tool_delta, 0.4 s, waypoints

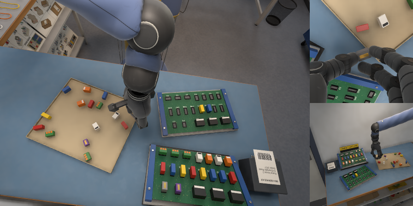R -20 543 214, -6 100 5, -40 -6 91, 6, tips 0 -16 175, 15 22 179, -15 4 172. Camera 657, 8 90 43, 100 -9 0

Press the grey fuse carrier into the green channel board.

R421454505496497545494t500513495i500476491m500500501
